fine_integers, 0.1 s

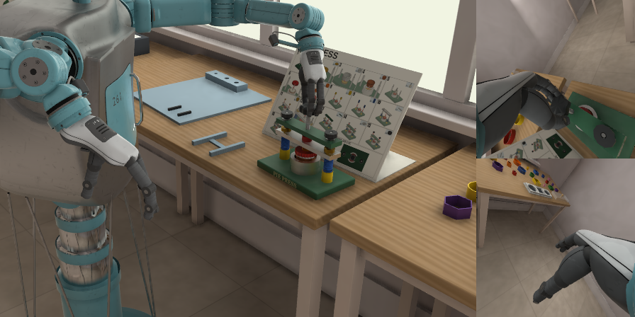R 270 -479 258, 0 0 -100, 96 -29 0, 96, tips 15 -12 123, 21 106 124, 4 106 125. L 573 127 195, 0 0 -100, -31 95 0, 44, tips 15 -17 125, 25 -76 126, 7 -76 126. Base. Camera 528 -1223 710, -9 89 -44, 99 10 1
27040,-47874,25812,-25253,-18661,32,9600,1503,-1202,12307,2122,10564,12425,405,10633,12533,57268,12731,19548,-4987,30972,19,4411,1477,-1674,12459,2451,-7575,12600,670,-7597,12572,0,0,0

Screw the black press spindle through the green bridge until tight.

27043,-47899,25804,-25258,-18661,42,9600,1500,-1198,12309,2123,10560,12426,403,10630,12534,57156,12649,19448,-10920,29367,-148,5551,1478,-1163,12454,2351,-8375,12500,670,-8197,12472,-4,0,1
